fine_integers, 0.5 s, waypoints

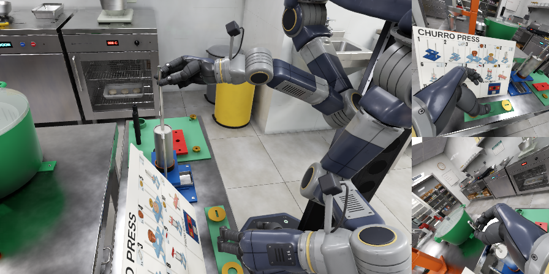R 518 -40 370, 91 30 -29, 32 -95 2, 4, tips 15 36 125, 24 55 126, 7 55 125, -10 43 56, -22 41 51. L 387 287 191, 7 -74 -67, -100 -9 0, 59, tips 15 -9 124, 23 -84 125, 6 -84 125, -10 -41 66, -21 -39 60. Base. Camera 532 580 643, -17 -79 -59, -98 18 4
51815,-3963,36978,-23610,-4004,-17522,397,1532,3614,12460,2420,5494,12588,721,5530,12499,-1001,4334,5582,-2165,4145,5124,38664,28679,19138,18163,-16515,8103,5947,1464,-928,12431,2327,-8377,12515,623,-8373,12535,-987,-4062,6560,-2150,-3863,5954,0,0,0

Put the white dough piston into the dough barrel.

51884,-3916,31565,-23609,-4017,-17532,0,1735,5635,11673,2172,4373,12112,617,4740,12109,-1014,4364,5555,-2122,4144,5128,38654,28671,19145,18167,-16519,8098,5916,1471,-849,12430,2326,-8392,12515,622,-8448,12509,-989,-4070,6514,-2126,-3859,5960,7,-9,-2
